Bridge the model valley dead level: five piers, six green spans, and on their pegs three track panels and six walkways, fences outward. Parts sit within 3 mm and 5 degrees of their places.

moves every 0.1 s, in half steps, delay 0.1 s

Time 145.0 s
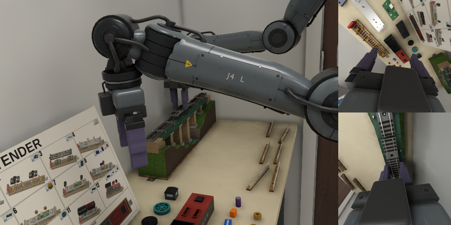C518 R500593545500600500408500539029e580531509 L477566394500600500467500595094e558540368

R499500496491500504500
R500504498492500502500
R500510500
R500508502
R503504503
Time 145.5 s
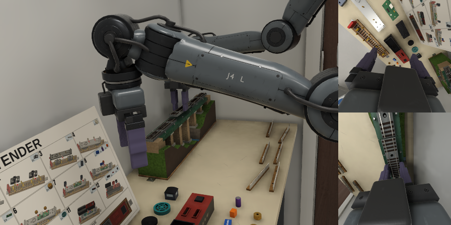C518 R500595545498600495408500538029e579531508 L477566394500600500467500595094e558540368

R501504504502500500500
R500506502506500499500
R500506498508502498500
R499508496506502499500
R500508498504500499500
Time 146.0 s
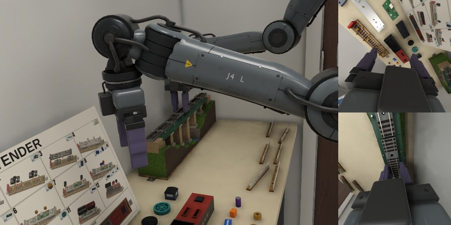C518 R500596545499600499408500539029e580531509 L477566394500600500467500595094e558540368

R500506500
hold
hold
R500502498498500500511
hold
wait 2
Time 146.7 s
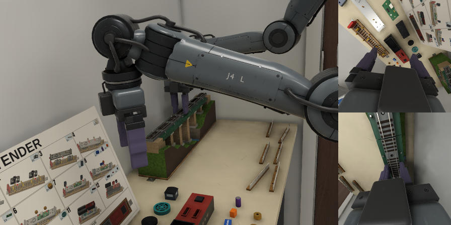C518 R500597545500600500408500539029e581531509 L477566394500600500467500595094e558540368

hold
hold
R500494500
R500482500
R508474492500500500484
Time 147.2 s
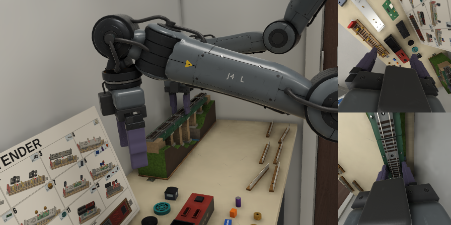C518 R500597545500600500408500539040e581531509 L477566394500600500467500595094e558540368

R518472475
R537488451500502500500
R554510428500504500500
R566526413500506498500
R569532408500508498500
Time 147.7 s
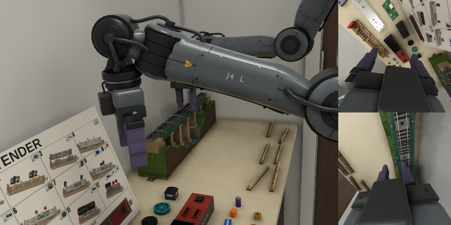C518 R508593535499600500409499541030e589538499 L477566394500600500467500595094e558540368

R569534406500510500500
R571536405500510500500
R571536407500508498500
R569534408500508498500
R569534408500510500500
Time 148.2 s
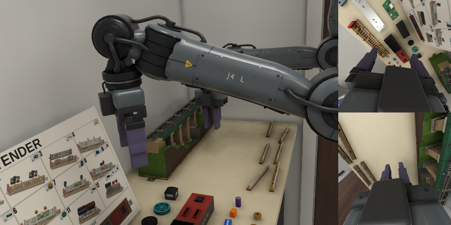C518 R527602508500600501412500548024e613544486 L477566394500600500467500595094e558540368

R569536408498510500500
R569536408498508500500
R567534408500508500500
R563534418500506498500
R550536431498504499500
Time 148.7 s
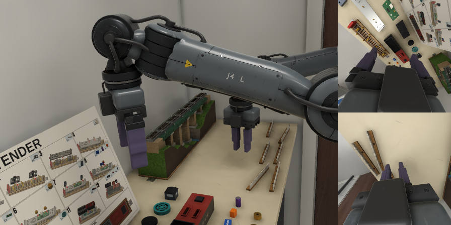C518 R546612482500600501417499556024e635543488 L477566394500600500467500595094e558540368

R533534452498502500500
R519528477e510498508
R507518494
hold
hold
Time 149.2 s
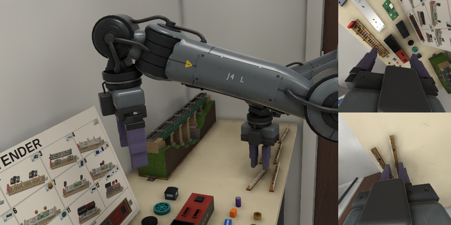C518 R555620471500600500418500557024e639542493 L477566394500600500467500595094e558540368

R498500500
hold
hold
R498504500
R498510500
R498516500
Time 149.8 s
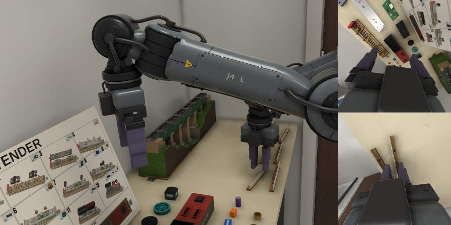C518 R554620471500600500418500557024e639542492 L477566394500600500467500595094e558540368

R498520500
R500520500
R500516500
R500512500
R500506500500500500476
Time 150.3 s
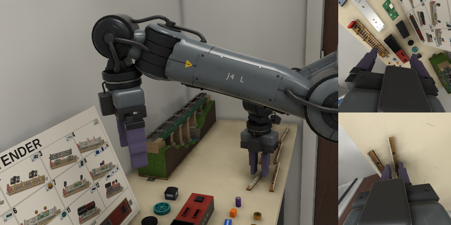C518 R554625471500600500418500557024e637542493 L477566394500600500467500595094e558540368

R500502500
hold
hold
hold
hold
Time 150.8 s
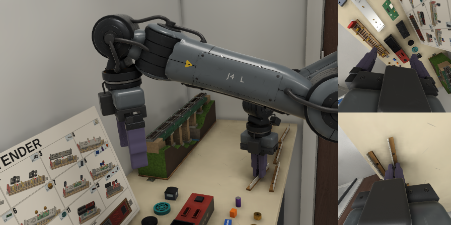C518 R554626471500600500418500557008e637542493 L477566394500600500467500595094e558540368

R500494500
R500484500
R489472507
R470460518500498500500
R446452530500496500500
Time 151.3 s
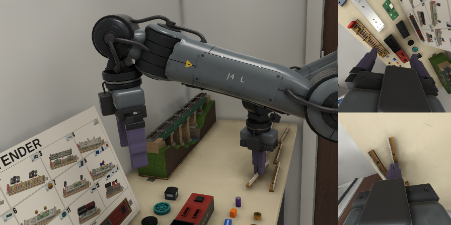C518 R553623472500600500418500557001e637542492 L477566394500600500467500595094e558540368

R426450542500494500500
R415450549500492500500
R410450552500492500500
R408450553502492500500
R408452553502490500500
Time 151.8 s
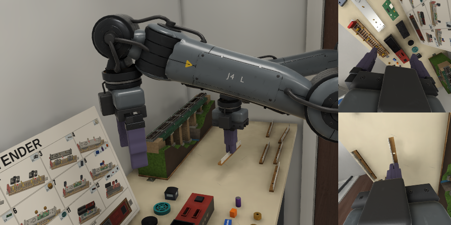C518 R533609484500600499415500552001e622545485 L477566394500600500467500595094e558540368

R407450555500490500500
R408450553500490500500
R410450552500490500500
R412452552500492500500
R419460546500494502500
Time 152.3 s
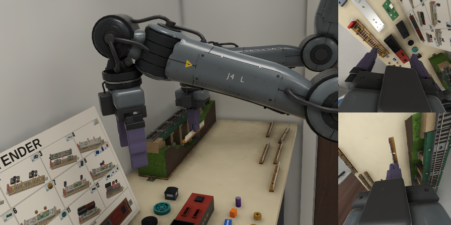C518 R508595498501600500410501544001e596541487 L477566394500600500467500595094e558540368

R431472538502494501500
R454490528
R477506516
R493514506
hold
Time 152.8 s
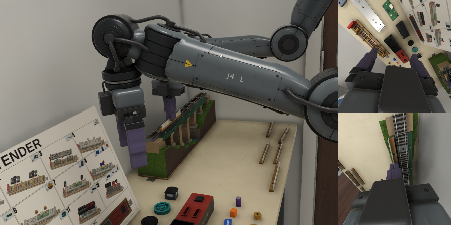C518 R492590508500600500408500540001e580534493 L477566394500600500467500595094e558540368

hold
hold
hold
R500500498
R499502496500498500500
R499504496
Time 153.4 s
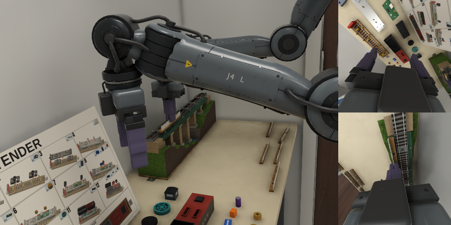C518 R492591508500600501408500540001e580534494 L477566394500600500467500595094e558540368

R500508498
R500510500
R500512502
R498512500
R498510500
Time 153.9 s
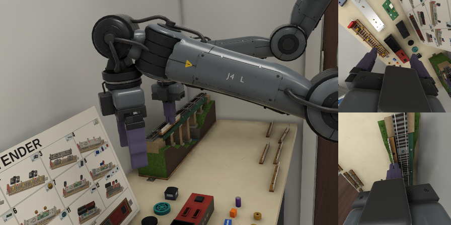C518 R491593507500600500408500539001e580534494 L477566394500600500467500595094e558540368

R500510500
R502510500
hold
hold
R500500500
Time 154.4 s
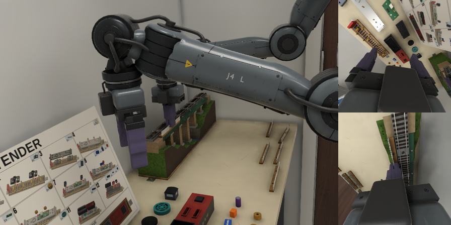C518 R491595507500600500408500539001e579534495 L477566394500600500467500595094e558540368

hold
hold
hold
R500500500500500500513
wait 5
R500496500
